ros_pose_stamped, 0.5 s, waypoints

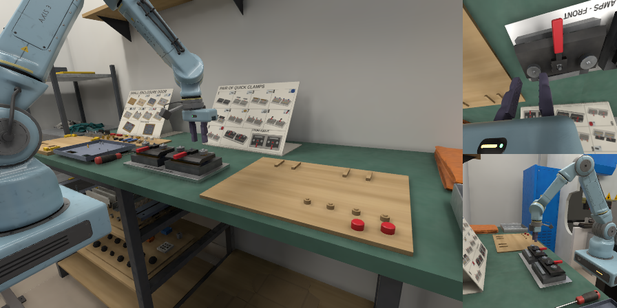R 473 -126 117, 0 -1 -100, 0 100 -1, 30. Base. Camera -60 -630 267, 79 55 -28, 56 -83 -6
pose: {position: {x: 0.4728, y: -0.1258, z: 0.1173}, orientation: {x: 0.002, y: 1.000, z: -0.005, w: 0.002}}
gripper: {position: 0.0303}
base: {forward: 0.0000, left: 0.0000, turn_left: 0.000}

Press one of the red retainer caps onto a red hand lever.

pose: {position: {x: 0.4301, y: -0.3209, z: 0.1180}, orientation: {x: -0.003, y: 1.000, z: -0.003, w: 0.002}}
base: {forward: -0.0001, left: -0.0001, turn_left: 0.000}
